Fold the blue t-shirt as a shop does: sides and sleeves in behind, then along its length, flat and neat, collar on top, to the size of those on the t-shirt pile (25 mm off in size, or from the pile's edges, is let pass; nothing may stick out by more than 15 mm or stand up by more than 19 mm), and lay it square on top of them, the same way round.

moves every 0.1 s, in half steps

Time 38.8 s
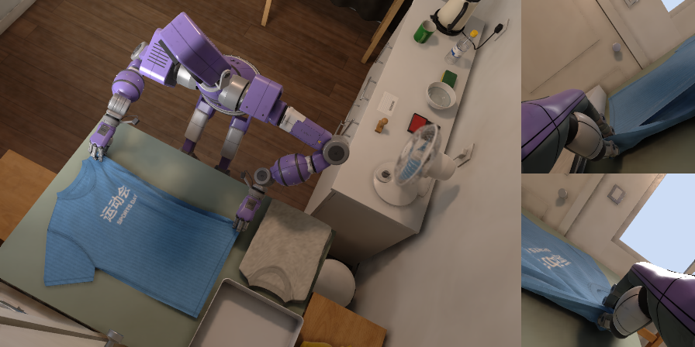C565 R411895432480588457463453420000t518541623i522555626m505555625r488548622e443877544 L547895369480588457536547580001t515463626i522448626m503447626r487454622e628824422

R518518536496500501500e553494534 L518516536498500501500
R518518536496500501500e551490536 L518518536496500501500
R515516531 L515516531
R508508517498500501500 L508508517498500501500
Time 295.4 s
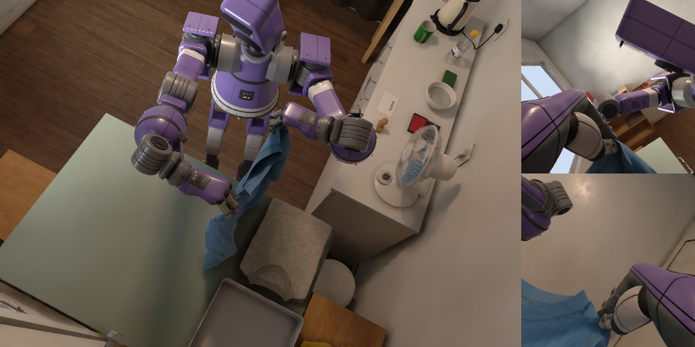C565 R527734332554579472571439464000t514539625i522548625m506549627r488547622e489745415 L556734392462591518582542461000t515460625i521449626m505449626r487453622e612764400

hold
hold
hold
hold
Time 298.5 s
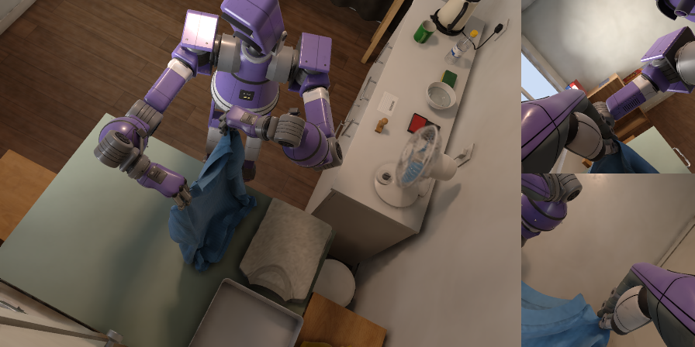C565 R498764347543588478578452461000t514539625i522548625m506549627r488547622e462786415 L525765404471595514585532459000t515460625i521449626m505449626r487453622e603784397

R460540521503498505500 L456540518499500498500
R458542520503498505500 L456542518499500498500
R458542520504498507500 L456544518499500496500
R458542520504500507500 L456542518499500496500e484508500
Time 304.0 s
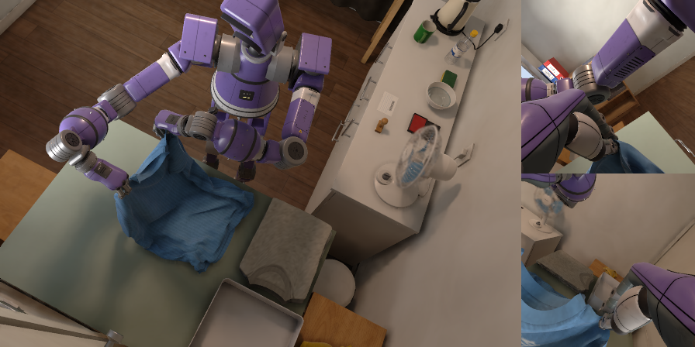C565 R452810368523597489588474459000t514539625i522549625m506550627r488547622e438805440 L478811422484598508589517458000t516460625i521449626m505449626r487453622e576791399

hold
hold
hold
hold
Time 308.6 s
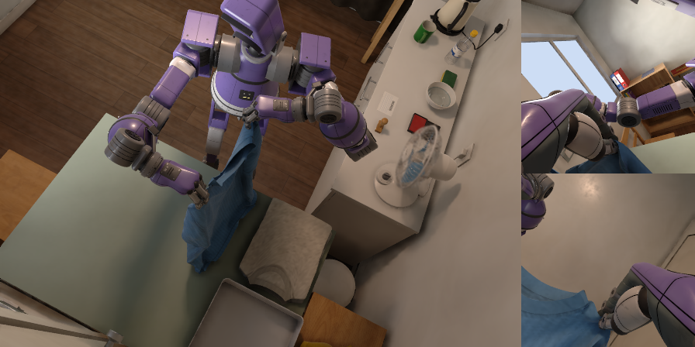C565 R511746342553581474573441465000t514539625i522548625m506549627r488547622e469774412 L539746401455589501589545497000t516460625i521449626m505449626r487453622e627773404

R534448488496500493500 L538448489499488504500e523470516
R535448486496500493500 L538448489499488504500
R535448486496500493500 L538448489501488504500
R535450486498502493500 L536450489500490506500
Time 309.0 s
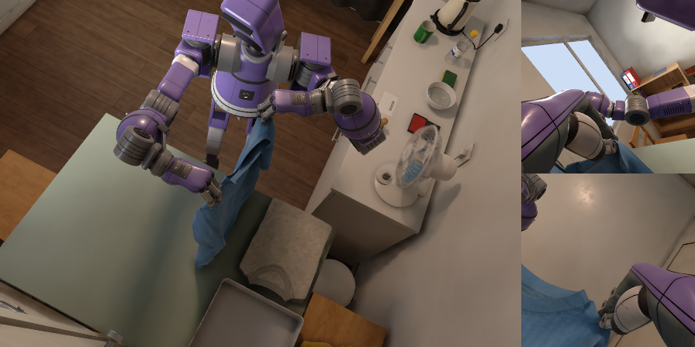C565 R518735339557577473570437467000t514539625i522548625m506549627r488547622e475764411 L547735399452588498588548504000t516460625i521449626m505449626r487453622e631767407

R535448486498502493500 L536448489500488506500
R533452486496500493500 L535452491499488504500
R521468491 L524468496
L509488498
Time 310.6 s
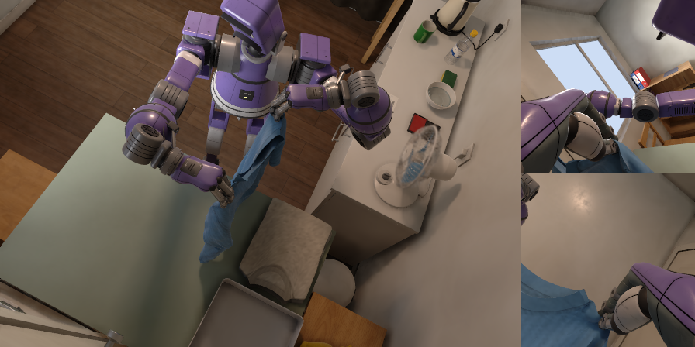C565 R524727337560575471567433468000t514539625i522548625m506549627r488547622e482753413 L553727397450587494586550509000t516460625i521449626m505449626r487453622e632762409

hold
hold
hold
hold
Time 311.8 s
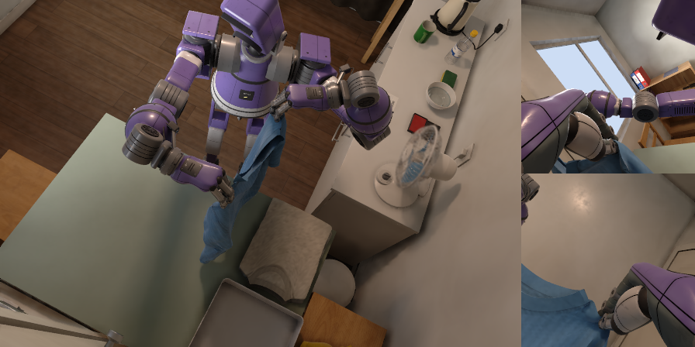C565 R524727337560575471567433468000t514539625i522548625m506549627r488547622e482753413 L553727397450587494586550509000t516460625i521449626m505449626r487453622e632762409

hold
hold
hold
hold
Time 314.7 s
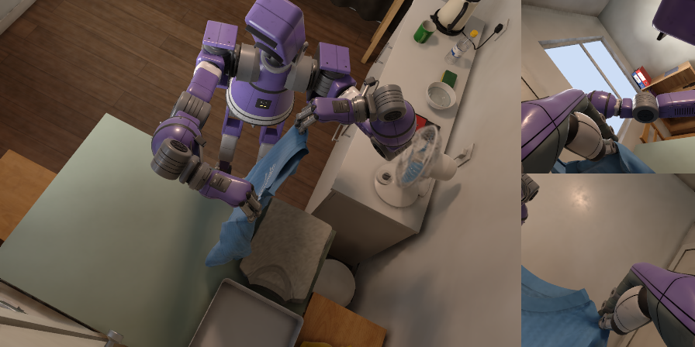C565 R541727328560575471567433468000t514539625i522548625m506549627r488547622e500753404 L571727388450586495586550509000t516460625i521449626m505449626r487453622e650762400

B513535500
B512533500
B511530500
B510526499
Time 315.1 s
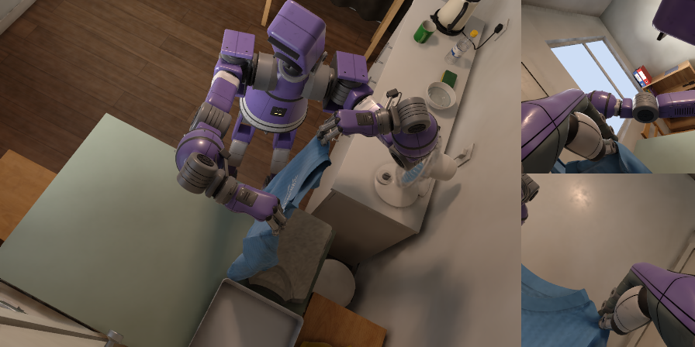C565 R555727322560575471567433468000t514539625i522548625m506549627r488547622e513753397 L584727382450586495586551509000t516460625i521449626m505449626r487453622e664762393

B507520500
B505515500
B503507500
hold
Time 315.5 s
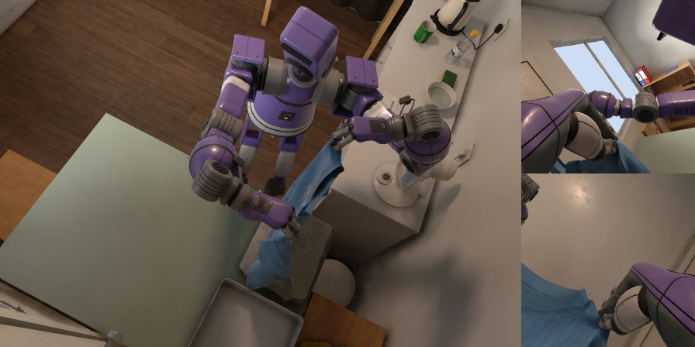C565 R562727318560575471568434468000t514539625i522548625m506549627r488547622e520753394 L591727379450586495586551509000t516460625i521449626m505449626r487453622e670762390

hold
hold
hold
hold
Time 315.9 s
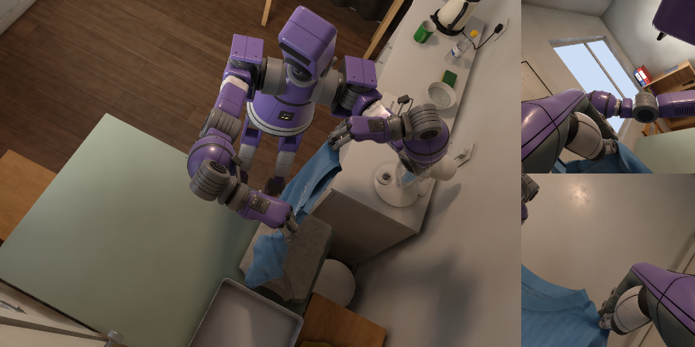C565 R561727319560575471567433468000t514539625i522548625m506549627r488547622e519753394 L590727379450586495586550509000t516460625i521449626m505449626r487453622e670762390

hold
hold
hold
hold
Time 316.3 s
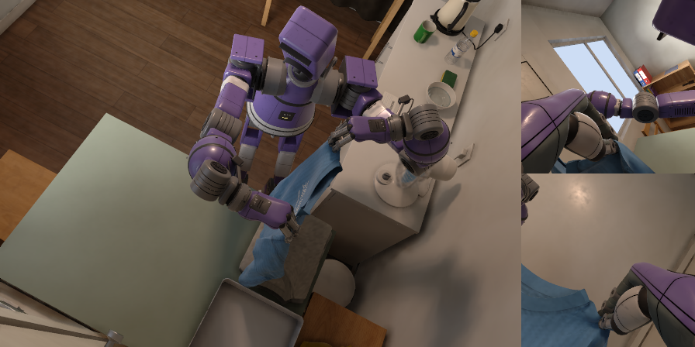C565 R561727319560575471567433468000t514539625i522548625m506549627r488547622e519753394 L590727379450586495586550509000t516460625i521449626m505449626r487453622e670762390

hold
hold
hold
hold
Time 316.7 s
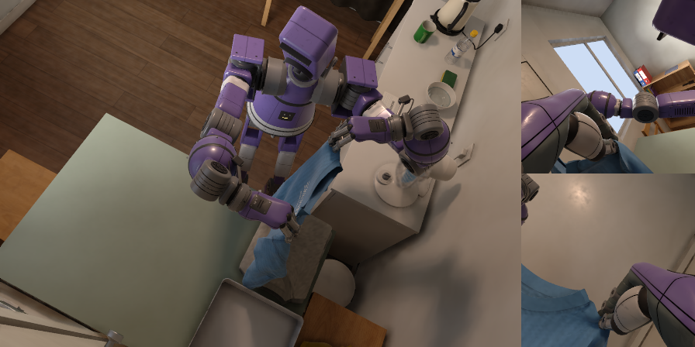C565 R561727319560575471567433468000t514539625i522548625m506549627r488547622e519753394 L590727379450586495586550509000t516460625i521449626m505449626r487453622e670762390

hold
hold
hold
hold
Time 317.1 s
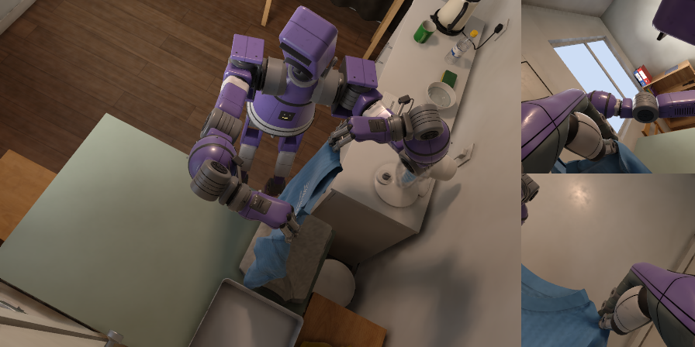C565 R561727319560575471567433468000t514539625i522548625m506549627r488547622e519753394 L590727379450586495586550509000t516460625i521449626m505449626r487453622e670762390

hold
hold
hold
hold
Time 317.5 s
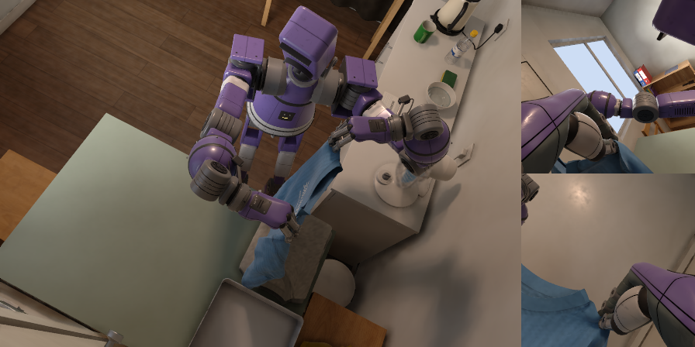C565 R561727319560575471567433468000t514539625i522548625m506549627r488547622e519753394 L590727379450586495586550509000t516460625i521449626m505449626r487453622e670762390

hold
hold
hold
hold
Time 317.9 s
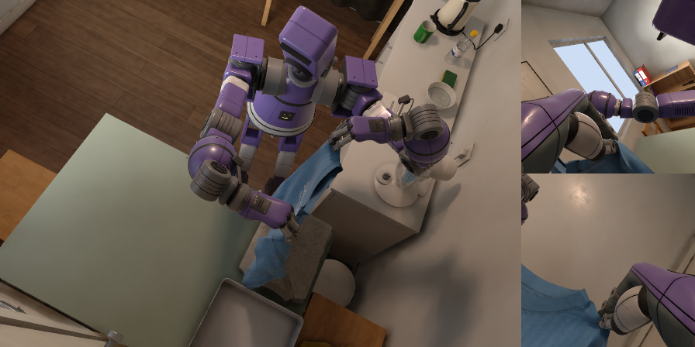C565 R561727319560575471567433468000t514539625i522548625m506549627r488547622e519753394 L590727379450586495586550509000t516460625i521449626m505449626r487453622e670762390

hold
hold
hold
hold
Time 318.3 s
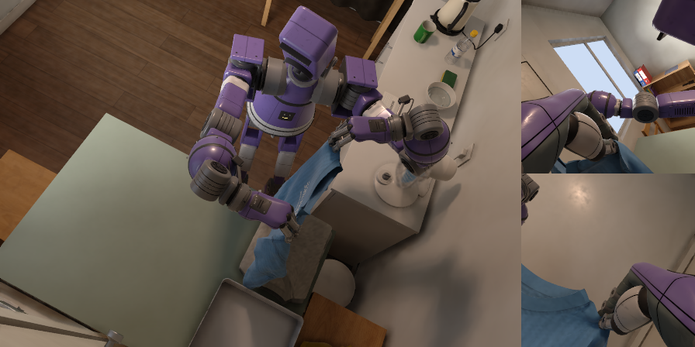C565 R561727319560575471567433468000t514539625i522548625m506549627r488547622e519753394 L590727379450586495586550509000t516460625i521449626m505449626r487453622e670762390

hold
hold
hold
hold
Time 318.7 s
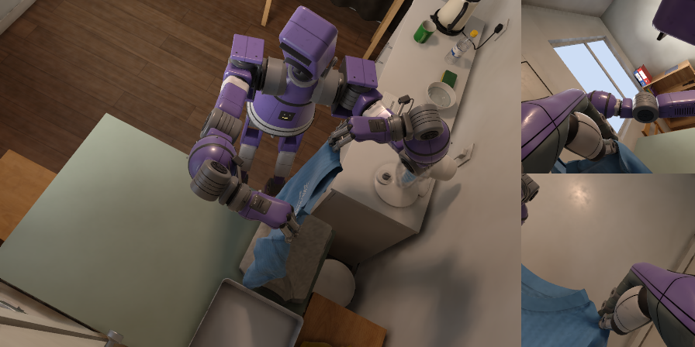C565 R561727319560575471567433468000t514539625i522548625m506549627r488547622e519753394 L590727379450586495586550509000t516460625i521449626m505449626r487453622e670762390

hold
hold
hold
hold
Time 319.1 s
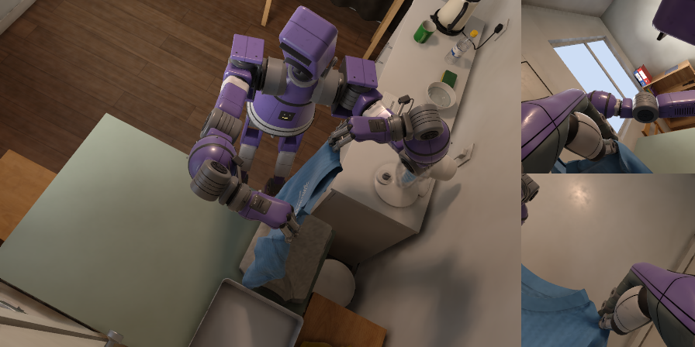C565 R561727319560575471567433468000t514539625i522548625m506549627r488547622e519753394 L590727379450586495586550509000t516460625i521449626m505449626r487453622e670762390

hold
hold
hold
hold
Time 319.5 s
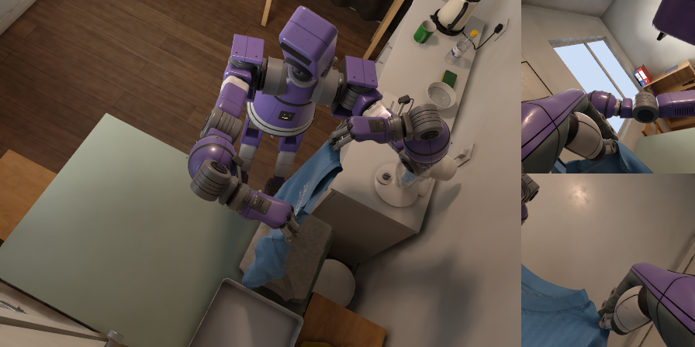C565 R561727319560575471567433468000t514539625i522548625m506549627r488547622e519753394 L590727379450586495586550509000t516460625i521449626m505449626r487453622e670762390

hold
hold
hold
hold
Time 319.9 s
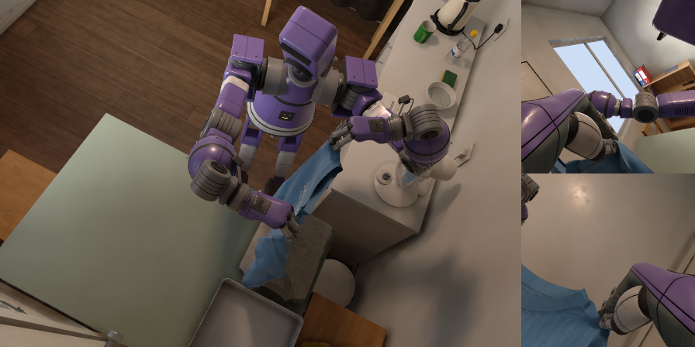C565 R561727319560575471567433468000t514539625i522548625m506549627r488547622e519753394 L590727379450586495586550509000t516460625i521449626m505449626r487453622e670762390

hold
hold
hold
hold
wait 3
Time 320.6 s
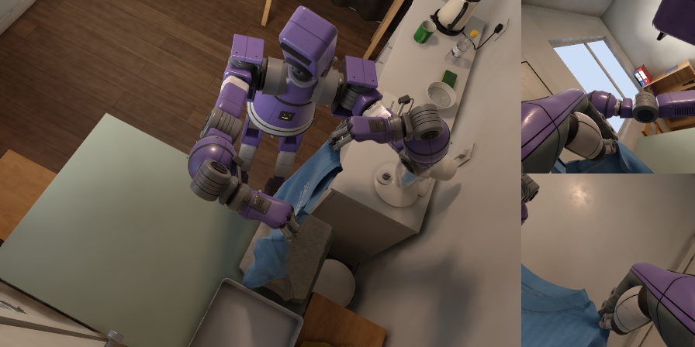C565 R561727319560575471567433468000t514539625i522548625m506549627r488547622e519753394 L590727379450586495586550509000t516460625i521449626m505449626r487453622e670762390

hold
hold
hold
hold
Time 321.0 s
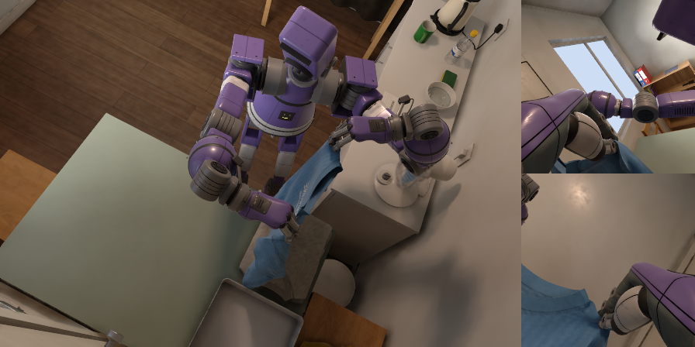C565 R561727319560575471567433468000t514539625i522548625m506549627r488547622e519753394 L590727379450586495586550509000t516460625i521449626m505449626r487453622e670762390

hold
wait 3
B500499500
B498495500
B495487500
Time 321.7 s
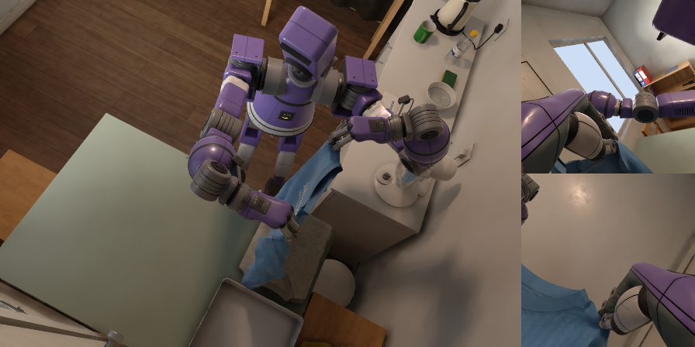C565 R561727319560575471567434468000t514539625i522548625m506549627r488547622e519753394 L590727379450586495586551509000t516460625i521449626m505449626r487453622e669762390

B492479500
B491473500
B489469500
B489468501
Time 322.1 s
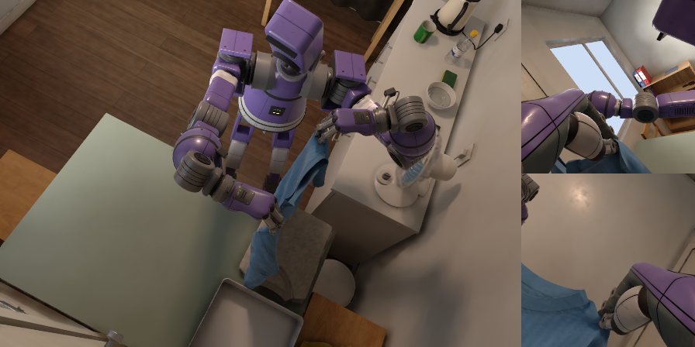C565 R550727324560575471567433468000t514539625i522548625m506549627r488547622e509753399 L579727384450586495586551509000t516460625i521449626m505449626r487453622e659762395

B490470501
B491475500
B494483500
B497491500
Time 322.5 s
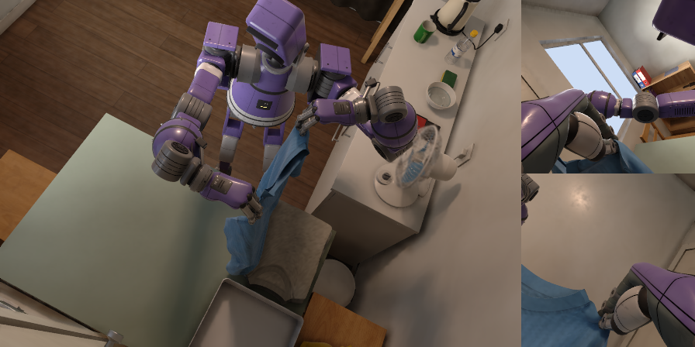C565 R539727329560574471567433468000t514539625i522548625m506549627r488547622e499753404 L568727389450586495586550509000t516460625i521449626m505449626r487453622e649762400

hold
hold
hold
hold
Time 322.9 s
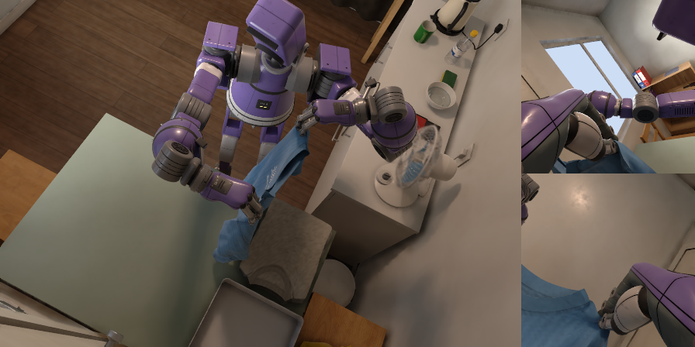C565 R540728328560575471567434468000t514539625i522548625m506549627r488547622e498753404 L569727388450586495586551509000t516460625i521449626m505449626r487453622e648762400

hold
hold
hold
hold
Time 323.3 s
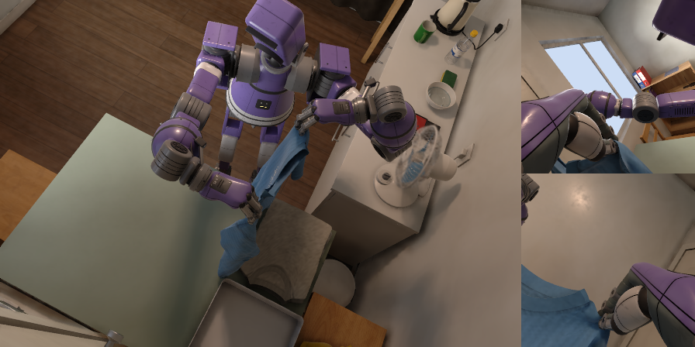C565 R540727329560575471567433468000t514539625i522548625m506549627r488547622e498753404 L569727389450586495586550509000t516460625i521449626m505449626r487453622e648762400

hold
hold
hold
hold
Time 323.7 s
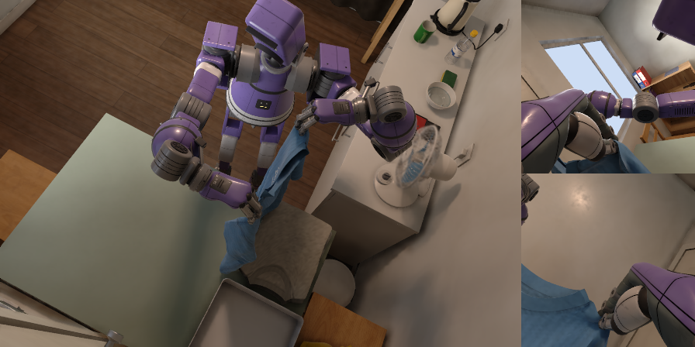C565 R540727329560575471567433468000t514539625i522548625m506549627r488547622e498753404 L569727389450586495586550509000t516460625i521449626m505449626r487453622e648762400

hold
hold
R486504507 L486504507
R472508513 L472510511501500498500
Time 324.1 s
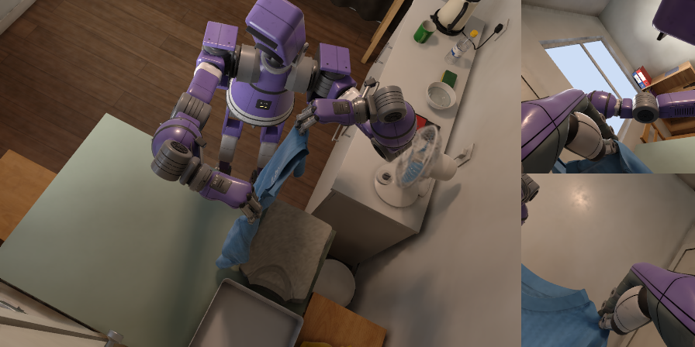C565 R539728329560575471568434468000t514539625i522548625m506549627r488547622e497754404 L568727389450586495586551509000t516460625i521449626m505449626r487453622e648762400

R463512515502500501500 L463512515
R463512515 L463510515
R465512516 L467510516
R467512516499500502500 L469512515501500498500
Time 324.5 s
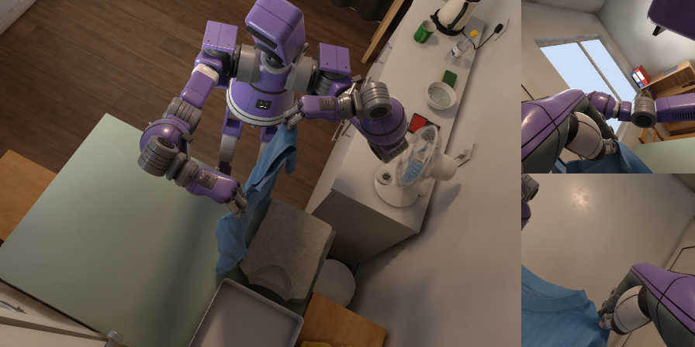C565 R531730332560575472568434467000t514539625i522548625m506549627r488547622e491760404 L561730392451587495586550509000t516460625i521449626m505449626r487453622e645762399

R467510516 L467512514
R465510516502500501500 L465512514501500498500
R465510514 L465512514501500498500
R467512514501500502500 L467510516
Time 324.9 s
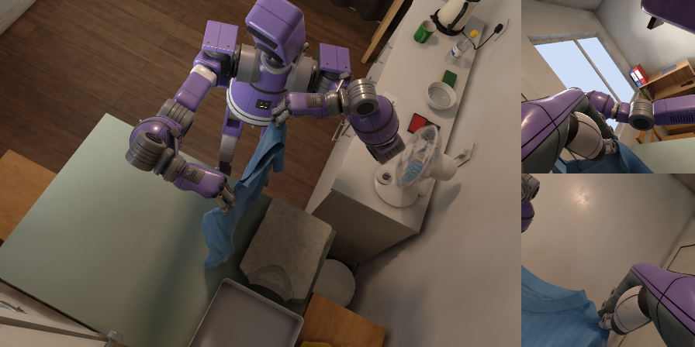C565 R524732335559576472568435467000t514539625i522548625m506549627r488547622e486764404 L553732395452588495587548509000t516460625i521449626m505449626r487453622e642761397

R467512516 L467510514
R465510516 L467512514501500498500
R465512514502500501500 L465514514
R465514514501500502500 L465516514
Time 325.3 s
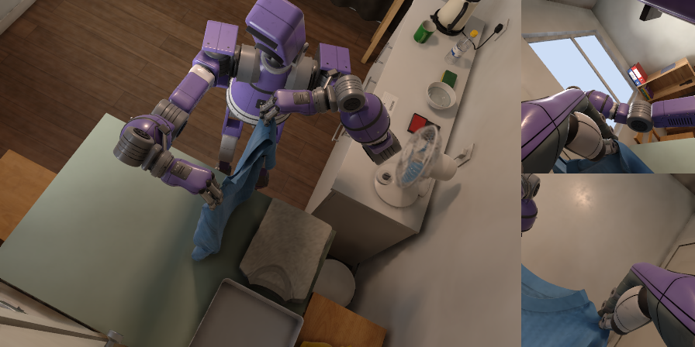C565 R517735338558577472569436466000t514539625i522548625m506549627r488547622e482767406 L547735398453588495588547510000t516460625i521449626m505449626r487453622e638760396

R468516512 L466516512501502498500
R468516512501498502500 L468514512
R468516512503498505500 L466514512e485494496
R465514514 L467516514e486492498
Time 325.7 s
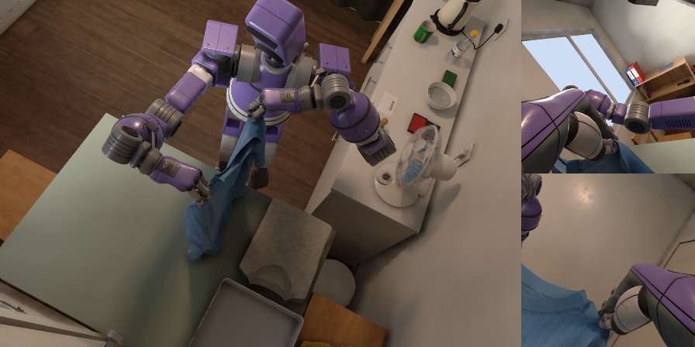C565 R510739341556578473571438466000t514539625i522548625m506549627r488547622e478769407 L539738401454589496588546509000t516460625i521449626m505449626r487453622e634760395

R467514514501500502500 L467516514499502498500
R467514514501500502500 L467514514
R466518512 L466516512501502498500
R468516512501500502500 L466516512
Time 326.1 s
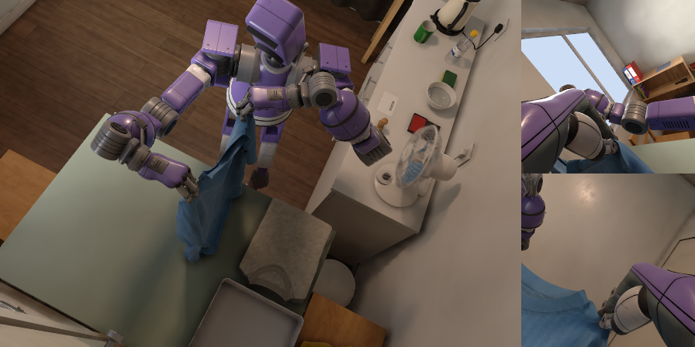C565 R504741344555579474571439466000t514539625i522548625m506549627r488547622e474771409 L533741403455589496589545508000t516460625i521449626m505449626r487453622e630759394

R468514512501500504500 L468514512
R467516514501500504500 L467516514501502498500
R465522514501500502500 L465522514
R464530513503500503500 L464530513499502498500
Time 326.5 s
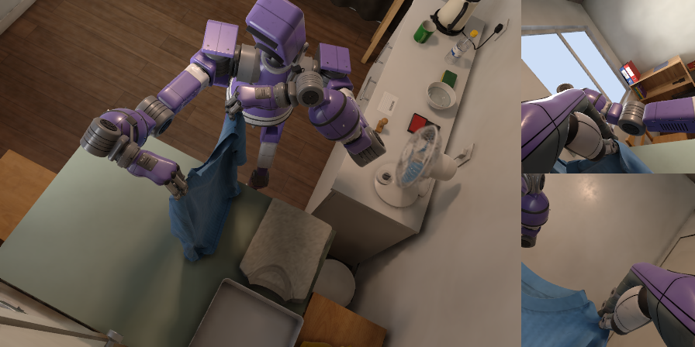C565 R496746347553581474573441465000t514539625i522548625m506549627r488547622e471773411 L525745406456590497590544507000t516460625i521449626m505449626r487453622e625759392

R464532511503500505500 L464532511499502496500
R466532512 L464532513501502496500
R465532514501500502500 L464532513501502496500
R465532514501500502500 L465532514
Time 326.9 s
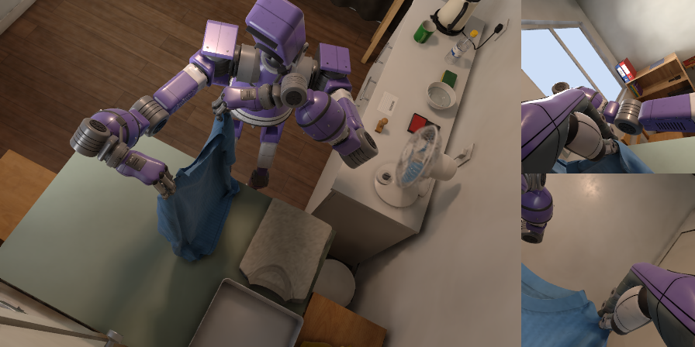C565 R488753349551583476574444464000t514539625i522548625m506549627r488547622e467777413 L518753409459591498591541505000t516460625i521449626m505449626r487453622e619760391

R465532514501500504500 L465532514501502496500
R464534513503500505500 L464534513501502496500
R464532513 L464532513499502496500
R465532514501500502500 L464534513
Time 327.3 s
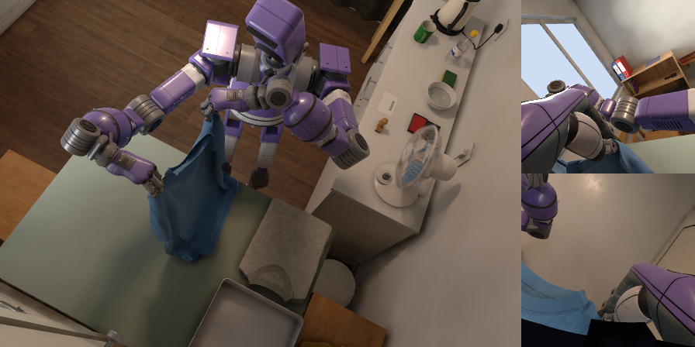C565 R481759352549584477576446463000t514539625i522548625m506549627r488547622e463781416 L510759412462592498592538504000t516460625i521449626m505449626r487453622e613761390

R468536512501500504500e476512523 L466534512501502498500e476502498
R470538511503500505500e473510526 L470538511501502496500
R470538511503500505500e478512521 L470538511
R473538509503500505500e486514515 L470538511501500498500
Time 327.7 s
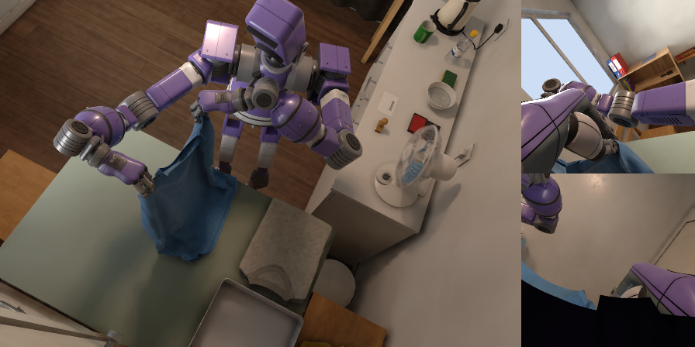C565 R474767354546586478577449462000t514539625i522548625m506549627r488547622e458784421 L503767414464593499593536503000t516460625i521449626m505449626r487453622e608762390

R470540511503498505500 L470540511501502496500
R470538511501500504500 L470538511499502496500
R470538511501500504500e482514520 L470538511
R470538511503500505500e479508524 L470540513501502498500
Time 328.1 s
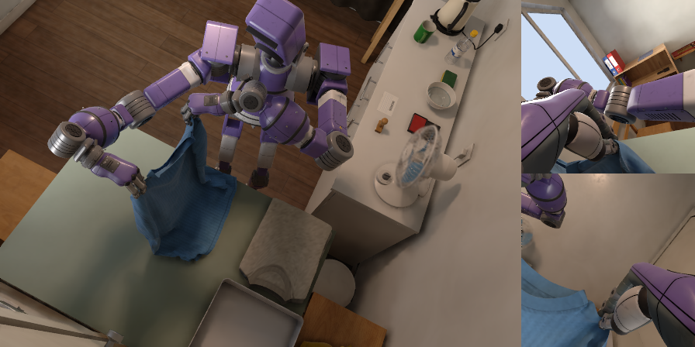C565 R468776357543588479579452462000t514539625i522549625m506549627r488547622e455787424 L497776416466594499594534502000t516460625i521449626m505449626r487453622e602765390

R470538511503500505500e484508521 L470538511501502496500
R470540511503500505500 L468538510
R472540511 L468538510499500498500
R473538509503500505500 L473538509499502498500
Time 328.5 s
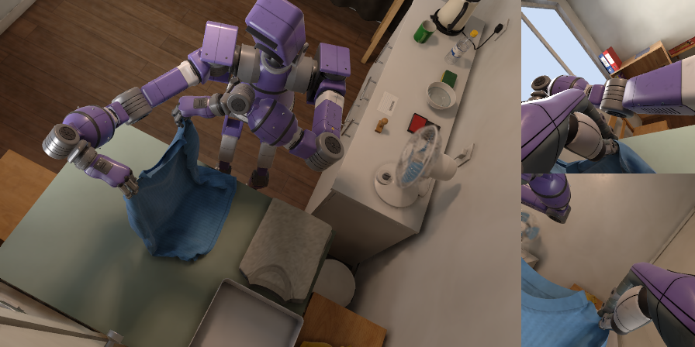C565 R462784359541589481580455461000t514539625i522549625m506550627r488547622e452789428 L491784418468595500595532501000t516460625i521449626m505449626r487453622e595768390

R482522506 L483524508
R495506503
L500500500
hold
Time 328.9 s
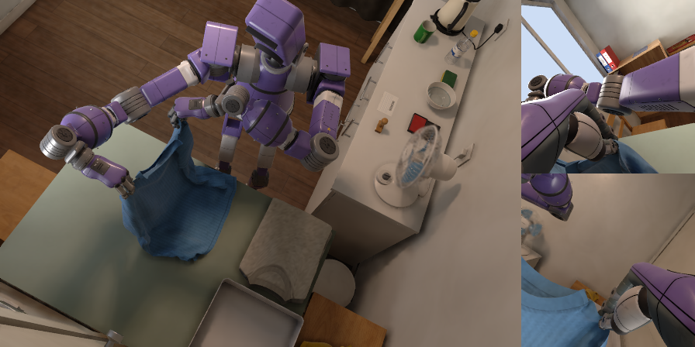C565 R459787360539590481581456461000t514539625i522549625m506550627r488547622e452790429 L488787419469595499595531500000t516460625i521449626m505449626r487453622e593769390

R500500500
hold
hold
hold
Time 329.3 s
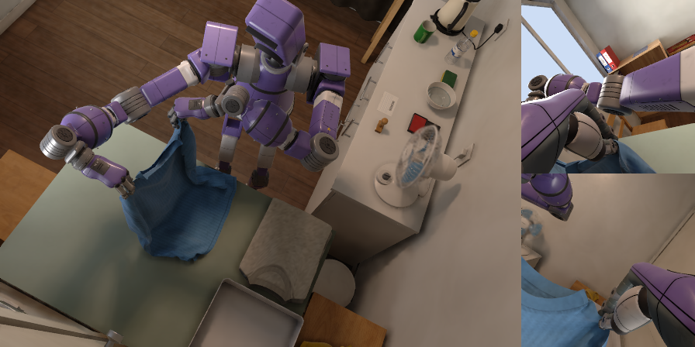C565 R459787360539590481581456461000t514539625i522549625m506550627r488547622e452790429 L488787419469595499595531500000t516460625i521449626m505449626r487453622e593769390

hold
hold
hold
hold
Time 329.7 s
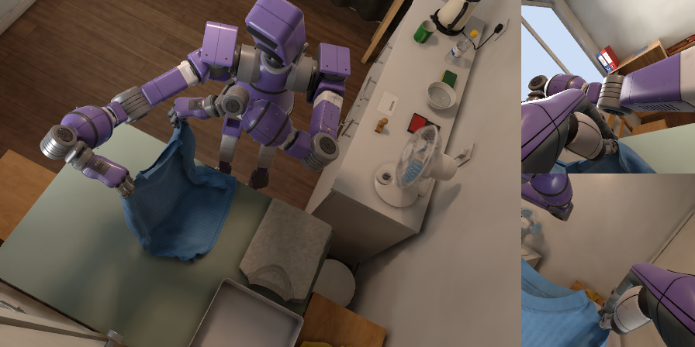C565 R459787360539590481581456461000t514539625i522549625m506550627r488547622e452790429 L488787419469595499595531500000t516460625i521449626m505449626r487453622e593769390

R500500500
hold
hold
L500500500501500498500
